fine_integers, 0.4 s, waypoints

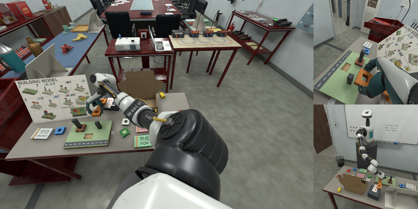R 571 -334 131, -17 32 -93, 87 50 1, 44, tips 15 17 125, 23 77 125, 7 77 125, -10 43 56, -22 42 51. Base. Head -65 48. Camera 27 -74 729, 28 -60 -75, -90 -43 0
57119,-33396,13131,-14066,-24379,-2716,4448,1507,1712,12455,2324,7654,12540,692,7666,12512,-983,4279,5561,-2195,4193,5099,0,0,0,-11259,8374

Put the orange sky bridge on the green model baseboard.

56692,-32580,13107,-14218,-24630,-2458,2911,1706,4110,11968,2224,6352,12340,592,6665,12212,-1071,4242,5586,-2134,4117,5133,-17,-18,-5,-11252,8374
